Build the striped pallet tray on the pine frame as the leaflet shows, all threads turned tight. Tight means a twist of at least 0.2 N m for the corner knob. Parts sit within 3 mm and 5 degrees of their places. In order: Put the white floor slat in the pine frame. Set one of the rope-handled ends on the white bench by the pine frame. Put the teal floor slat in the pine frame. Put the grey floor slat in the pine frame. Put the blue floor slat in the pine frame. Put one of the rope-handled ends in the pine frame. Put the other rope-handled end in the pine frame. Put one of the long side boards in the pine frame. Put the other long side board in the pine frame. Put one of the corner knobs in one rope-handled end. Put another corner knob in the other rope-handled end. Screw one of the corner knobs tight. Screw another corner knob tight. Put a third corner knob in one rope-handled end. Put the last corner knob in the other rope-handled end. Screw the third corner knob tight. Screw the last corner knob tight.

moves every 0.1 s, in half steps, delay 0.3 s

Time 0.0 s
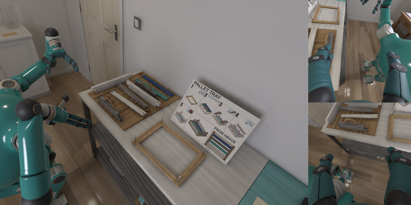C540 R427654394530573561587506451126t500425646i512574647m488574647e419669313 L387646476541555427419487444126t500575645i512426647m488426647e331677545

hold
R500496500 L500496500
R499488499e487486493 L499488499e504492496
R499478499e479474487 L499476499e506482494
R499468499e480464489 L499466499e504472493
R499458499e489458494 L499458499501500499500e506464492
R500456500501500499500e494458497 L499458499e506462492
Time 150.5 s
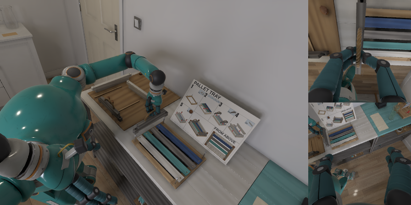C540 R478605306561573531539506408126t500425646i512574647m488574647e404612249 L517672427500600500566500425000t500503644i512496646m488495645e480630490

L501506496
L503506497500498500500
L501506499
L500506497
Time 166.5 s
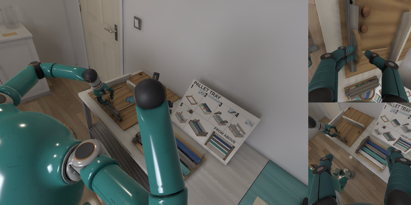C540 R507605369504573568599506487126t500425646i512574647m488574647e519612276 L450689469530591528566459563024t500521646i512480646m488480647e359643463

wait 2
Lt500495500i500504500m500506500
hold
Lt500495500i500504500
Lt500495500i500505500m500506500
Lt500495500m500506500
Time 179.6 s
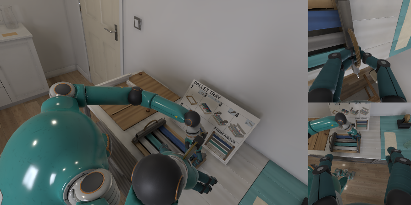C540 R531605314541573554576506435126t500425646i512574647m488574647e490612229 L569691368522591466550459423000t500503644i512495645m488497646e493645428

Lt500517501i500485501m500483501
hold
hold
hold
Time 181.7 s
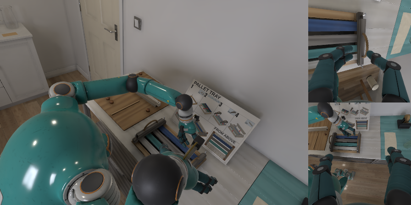C540 R531605314541573555576506435126t500425646i512574647m488574647e490612229 L561675383531592477561462431032t500525645i512476647m488476647e487636445

L455494586507466496500
L455496589504466496500
L454498590501466499500
L453500592499466501500
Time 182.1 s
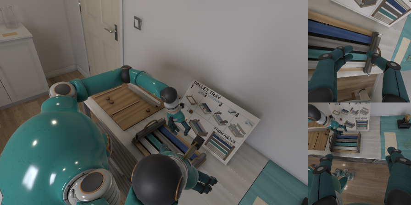C540 R531605314541573555576506435126t500425646i512574647m488574647e490612229 L552674402541591493575462445032t500525645i512476647m488476647e476634459

L454502590496466501500
L454504590496466501500
L454504590496468501500
L454506590497468500500
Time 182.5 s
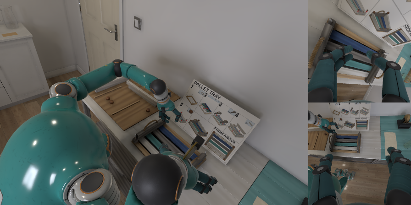C540 R531605314541573555576506435126t500425646i512574647m488574647e490612229 L542673423543590505586461466032t500525645i512476647m488476647e464633471

L454508590497466500500
L454508590494466500500
L454508590494468500500
L455510589494468500500
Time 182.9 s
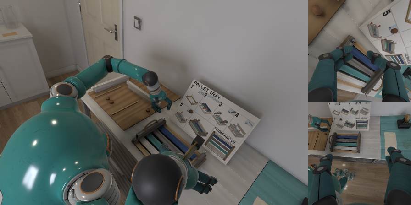C540 R531605314541573555576506435126t500425646i512574647m488574647e490612229 L532674443541591512591460490032t500525645i512476647m488476647e448633480

L454512590493468501500
L455514589489468503500
L457518587484470504500
L460518584480472505500
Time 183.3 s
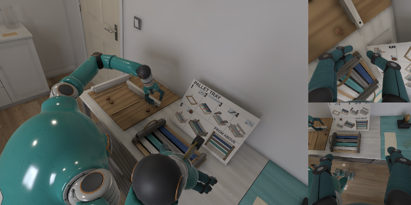C540 R531605314541573555576506435126t500425646i512574647m488574647e490612229 L522676463537591518590460515032t500525645i512476647m488476647e433633485

L463518579476474507500
L464520575474476508500
L467522572474478508500
L468522568474478508500
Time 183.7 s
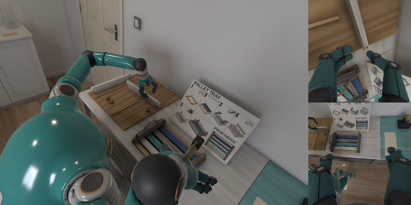C540 R531605314541573555576506435126t500425646i512574647m488574647e490612229 L512680483530594515585466540032t500525645i512476647m488476647e421632487

L470522563473480507500
L473524555476482507500
L477524548479486507500
L483526537484490507500
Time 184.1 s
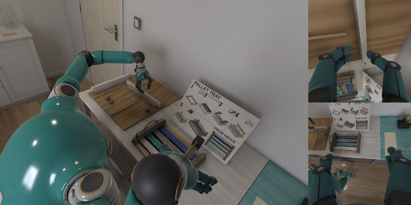C540 R531605314541573554576506435126t500425646i512574647m488574647e490612229 L505684499523597500578482560032t500525645i512476647m488476647e417634488

L487528527489492506500
L493520515494494503500
L497510506
L499502501500500500500
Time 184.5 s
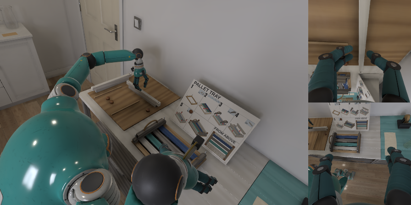C540 R531605314541573554576506435126t500425646i512574647m488574647e490612229 L499690509518597486571497570032t500525645i512476647m488476647e420637488

L500500500
hold
hold
hold
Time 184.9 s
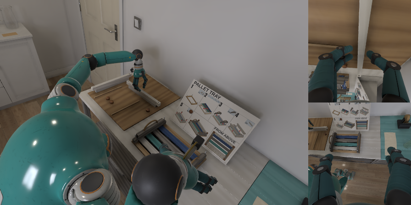C540 R531605314541573554576506435126t500425646i512574647m488574647e490612229 L498693511518597483570500572032t500525645i512476647m488476647e421638487

hold
L506512500
L513524499
L513532496500500497500
L509532494
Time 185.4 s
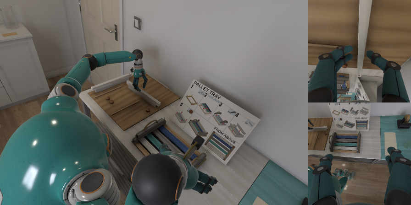C540 R531605314541573554576506435126t500425646i512574647m488574647e490612229 L499693511518597483570500572032t500525645i512476647m488476647e421638487

L503528494
L504520496
L503510497
hold
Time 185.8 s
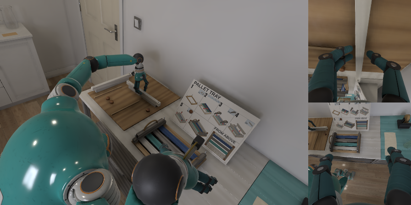C540 R531605314541573554576506435126t500425646i512574647m488574647e490612229 L501700510519597483570499572032t500525645i512476647m488476647e422641487

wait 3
Lt500495500i500505500m500506500
hold
Lt500495500i500505500
Lt500495500i500505500m500506500
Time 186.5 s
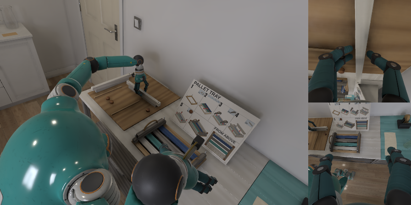C540 R531605314541573554576506435126t500425646i512574647m488574647e490612229 L501702510519597483570499572032t500525645i512476647m488476647e423642487

Lt500495500i500505500m500506500
Lt500495500i500505500m500506500
Lt500501500i500505500m500501500
Lt500498499i500501499m500502499
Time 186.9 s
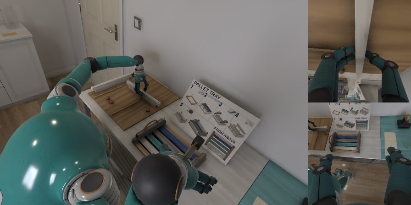C540 R531605314541573554576506435126t500425646i512574647m488574647e490612229 L501702510519597483570499572021t500520645i512481647m488482647e423642487

Lt500489496i500507497m500509496
Lt500480492i500513495m500515494
Lt500475489i500517493m500519492
Lt500477489i500517493
L500496500m500519492
L500488500i500518493
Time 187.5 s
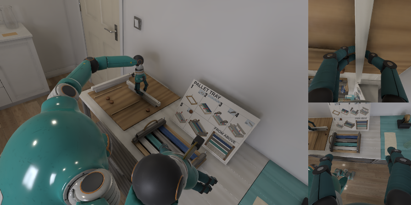C540 R531605314541573554576506435126t500425646i512574647m488574647e490612229 L501702510519597483570499572015t500517645i512485646m488485647e423642487

L500476500
L500466500
L500464500e501478501
L500470500
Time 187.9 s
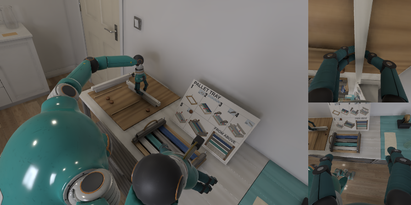C540 R531605314541573554576506435126t500425646i512574647m488574647e490612229 L501701510519597483570499572014t500516645i512485646m488485647e422642487

L500480500
hold
hold
hold
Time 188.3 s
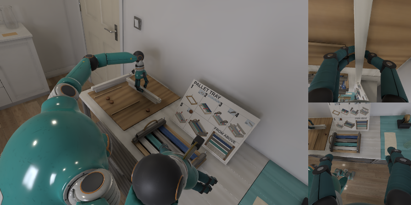C540 R531605314541573554576506435126t500425646i512574647m488574647e490612229 L501694510519597483570499572014t500516645i512485646m488485647e422638487

L510484487
L520468472
L533458454
L543456438500502503500
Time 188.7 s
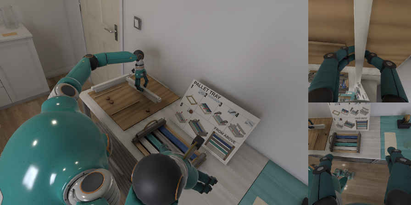C540 R531605314541573554576506435126t500425646i512574647m488574647e490612229 L501693510519597483570499572014t500516645i512485646m488485647e422638487

L550458425
L556464420500502500500
L559472417
L559478414499502501500
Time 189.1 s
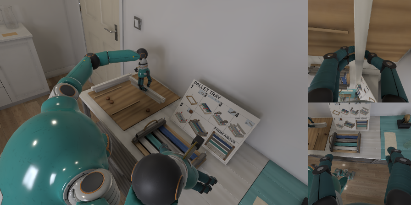C540 R531605314541573554576506435126t500425646i512574647m488574647e490612229 L508685500518597483570499571014t500516645i512485646m488485647e426635487

L559484414499502501500
L560488413
L560492413499502499500
L559494414499504499500
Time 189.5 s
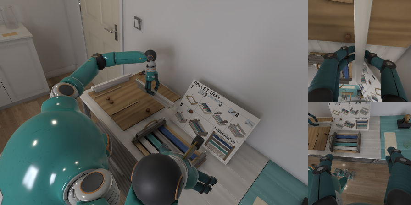C540 R531605314541573554576506435126t500425646i512574647m488574647e490612229 L520678482517597483571500570014t500516645i512485646m488485647e436635485

L559496414
L560498416500502500500
L560502413
L560506413500502500500
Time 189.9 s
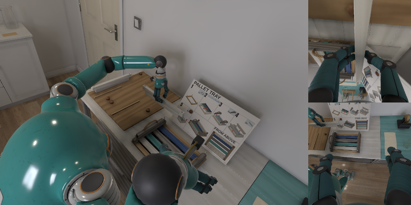C540 R531605314541573554576506435126t500425646i512574647m488574647e490612229 L533676462517597482572500569014t500516645i512485647m488485647e450635480

L559508414500502500500
L560508413
L559510417500502500500
L556514420
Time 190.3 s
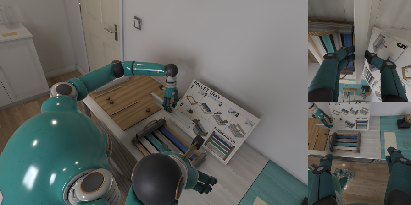C540 R531605314541573554576506435126t500425646i512574647m488574647e490612230 L546677442516597482573501568014t500516645i512485647m488485647e465636470

L543526435500502500500
L529540458
L516540479499500499500
L506534492
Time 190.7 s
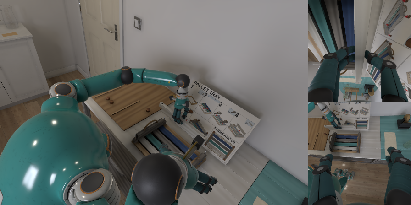C540 R531605314541573554576506435126t500425646i512574647m488574647e490612230 L559680424515597481574501567014t500516645i512485647m488485647e479636456

L500520500
L499506499
hold
hold
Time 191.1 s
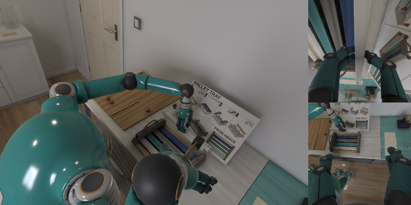C540 R531605314541573554576506435126t500425646i512574647m488574647e490612229 L563688417515597481575502567014t500516645i512485647m488485647e483640451

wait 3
L500502500
L500506500501500496500
L500508497
L501506499
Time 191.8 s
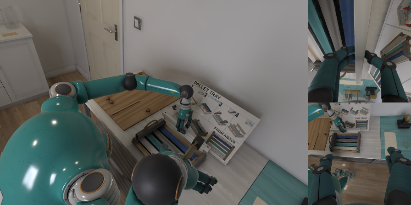C540 R531605314541573554576506435126t500425646i512574647m488574647e490612229 L563689417515597481575502566014t500516645i512485647m488485647e483640451

L500504500
L499502501
L499500501
L497500500499502499500
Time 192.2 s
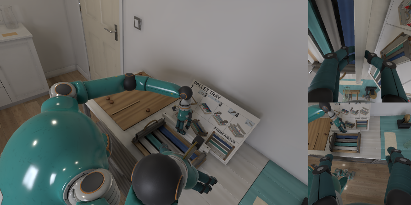C540 R531605314541573554576506435126t500425646i512574647m488574647e490612229 L563690417517597481575500567014t500516645i512485647m488485647e482641452

L499502499
hold
L501502499
hold
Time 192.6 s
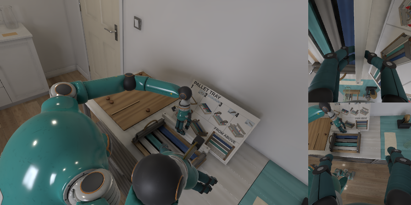C540 R531605314541573554576506435126t500425646i512574647m488574647e490612229 L563691417517597481575500566014t500516645i512485647m488485647e482642452

L501504501501498501500
hold
hold
L499500499
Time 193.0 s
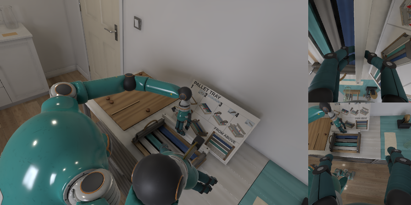C540 R531605314541573554576506435126t500425646i512574647m488574647e490612229 L563692417517597481575500566014t500516645i512485647m488485647e482642452

L499502499503502500500
L500504500i500518491
L501502499501500501500
L500500500
